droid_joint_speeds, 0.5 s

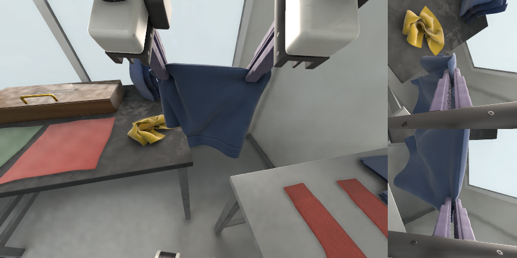R joints 123 31 -75 113 89 -101 -8, 451 -91 340, 64 3 -76, 76 -1 64, 7. L joints 126 32 -79 114 91 -101 170, 450 109 338, 64 3 -77, 77 -1 64, 7. Torso joints 267. Base. Head 6 43. Camera 152 8 441, 73 7 -68, 10 -100 0

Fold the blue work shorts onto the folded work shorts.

[0.00, 0.01, 0.00, 0.01, 0.00, 0.00, 0.00, 0.94, 0.00, 0.00, 0.00, 0.00, 0.00, 0.00, 0.00, 0.96, 0.000, 0.001, 0.000, -0.431, 0.00, 0.00]
